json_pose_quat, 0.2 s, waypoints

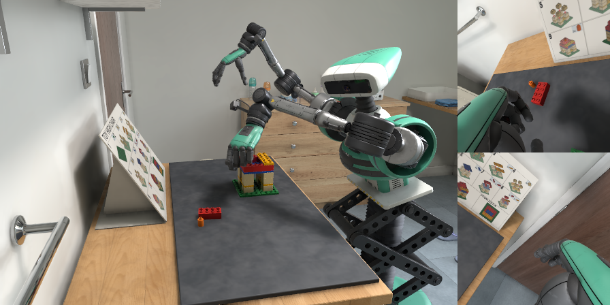R 541 -278 309, 0 -1 -100, 100 0 0, 96, tips 15 -12 123, 21 106 124, 4 106 125, -13 107 122, -28 104 102. L 597 170 116, -1 0 -100, -75 -66 1, 15, tips 17 -26 106, 17 -68 108, 6 -44 74, -10 -40 66, -21 -39 59. Base. Camera 804 1152 513, -16 -93 -32, -98 18 -1
{"right": {"position": [0.541, -0.278, 0.309], "rotation": [0.002, 0.706, 0.709, -0.002], "gripper": 0.096, "thumb": [0.015, -0.012, 0.123], "index": [0.021, 0.106, 0.124], "middle": [0.004, 0.106, 0.125], "ring": [-0.013, 0.107, 0.122], "little": [-0.028, 0.104, 0.102]}, "left": {"position": [0.597, 0.170, 0.116], "rotation": [0.003, 0.911, -0.413, -0.004], "gripper": 0.015, "thumb": [0.017, -0.026, 0.106], "index": [0.017, -0.068, 0.108], "middle": [0.006, -0.044, 0.074], "ring": [-0.010, -0.040, 0.066], "little": [-0.021, -0.039, 0.059]}, "base": [0.000, 0.000, 0.000]}

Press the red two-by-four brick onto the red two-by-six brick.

{"left": {"position": [0.642, 0.206, 0.096], "rotation": [-0.001, 0.965, -0.261, 0.000], "thumb": [0.017, -0.026, 0.107], "ring": [-0.010, -0.040, 0.065]}}
